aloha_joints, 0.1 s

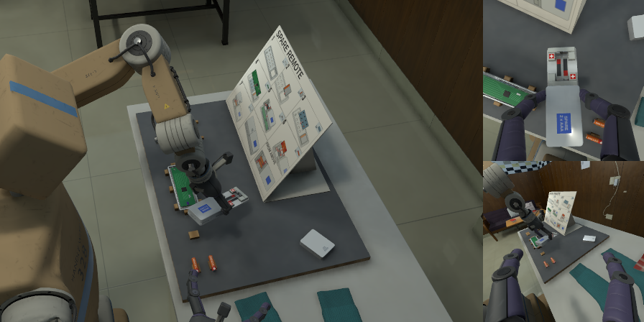R joints 10 68 14 142 -49 10 -167, 358 -196 1061, 49 82 -31, 80 -56 -21, 126, tips 0 -74 146, 0 74 147. L joints 119 8 -116 107 -70 1 -58, 427 144 898, 31 11 -94, 42 -91 4, 47, tips 0 31 145, 0 -32 146. Torso joints 438. Base. Camera 176 -723 2006, 23 65 -73, 96 -28 5
[2.070, 0.133, -2.026, 1.875, -1.218, 0.020, -1.005, 0.37, 0.000, 0.031, 0.145, 0.000, -0.032, 0.146, 0.183, 1.187, 0.247, 2.480, -0.852, 0.171, -2.911, 1.00, 0.000, -0.074, 0.146, 0.000, 0.074, 0.147, 0.438, 0.000, 0.000, 0.000]

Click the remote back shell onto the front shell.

[2.119, 0.090, -2.076, 1.901, -1.247, 0.148, -0.683, 0.25, 0.000, -0.005, 0.130, 0.000, 0.020, 0.119, 0.185, 1.187, 0.246, 2.481, -0.852, 0.171, -2.909, 1.00, 0.000, -0.074, 0.146, 0.000, 0.074, 0.147, 0.437, 0.000, 0.000, 0.000]
